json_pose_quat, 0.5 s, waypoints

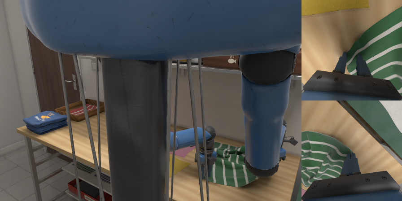R 570 -229 92, 10 -1 -100, -67 -74 -6, 2. L 493 46 13, 0 1 -100, 86 -50 0, 31. Base. Camera -512 -288 724, 81 51 -30, 53 -85 -2
{"right": {"position": [0.570, -0.229, 0.092], "rotation": [0.012, -0.932, 0.359, -0.048], "gripper": 0.002}, "left": {"position": [0.493, 0.046, 0.013], "rotation": [0.003, -0.867, -0.499, -0.002], "gripper": 0.031}, "base": [0.000, 0.000, 0.000]}

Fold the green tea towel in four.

{"right": {"position": [0.571, -0.228, 0.092], "gripper": 0.001}, "left": {"position": [0.492, 0.047, 0.017], "rotation": [0.002, -0.863, -0.505, -0.001], "gripper": 0.027}}
